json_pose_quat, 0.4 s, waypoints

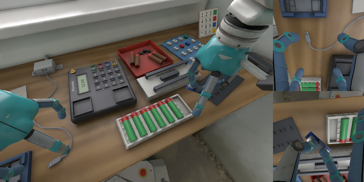R 320 -195 77, 1 0 -100, 52 85 0, 8, tips 0 -11 123, 85 0 117, 0 11 123, -75 0 122. L 233 165 74, 0 1 -100, 46 89 1, 91, tips 0 52 123, 52 0 123, 0 -52 123, -52 0 123. Base. Head -7 53. Camera 149 -9 312, 59 -7 -80, -12 -99 0
{"right": {"position": [0.320, -0.195, 0.077], "rotation": [0.003, 0.272, 0.962, 0.000], "gripper": 0.008, "thumb": [0.000, -0.011, 0.123], "index": [0.085, 0.000, 0.117], "middle": [0.000, 0.011, 0.123], "ring": [-0.075, 0.000, 0.122]}, "left": {"position": [0.233, 0.165, 0.074], "rotation": [0.000, 0.235, 0.972, 0.007], "gripper": 0.091, "thumb": [0.000, 0.052, 0.123], "index": [0.052, 0.000, 0.123], "middle": [0.000, -0.052, 0.123], "ring": [-0.052, 0.000, 0.123]}, "base": [0.000, 0.000, 0.000], "head": [-0.119, 0.931]}

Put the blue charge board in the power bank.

{"right": {"position": [0.304, -0.160, 0.047], "rotation": [0.001, 0.566, 0.824, 0.003], "gripper": 0.000, "thumb": [0.000, -0.004, 0.119], "index": [0.086, 0.000, 0.117], "middle": [0.000, 0.000, 0.118]}, "left": {"thumb": [0.000, 0.053, 0.123], "middle": [0.000, -0.053, 0.123]}}
